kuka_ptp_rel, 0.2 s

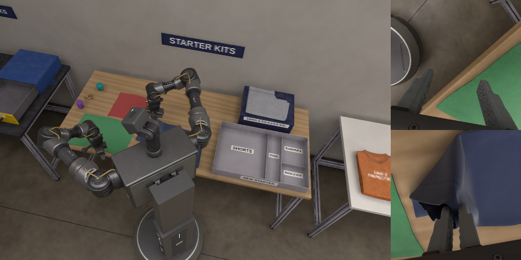R joints 97 27 -113 104 -69 1 29, 510 -202 175, 1 1 -100, -68 -73 -2, 10. L joints 92 25 -121 105 -59 -10 68, 490 193 102, 7 -2 -100, 98 -17 7, 60. Torso joints 824. Base. Camera -574 223 1681, 48 -33 -81, -52 -85 5

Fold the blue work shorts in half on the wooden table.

R: PTP_REL {A1 1.28, A2 5.61, A3 0.61, A4 7.26, A5 0.01, A6 -2.07, A7 1.34}
R: GRIP(5.8)
L: PTP_REL {A1 -0.01, A2 0.11, A3 -0.02, A4 0.02, A5 0.06, A6 -0.01, A7 -0.10}
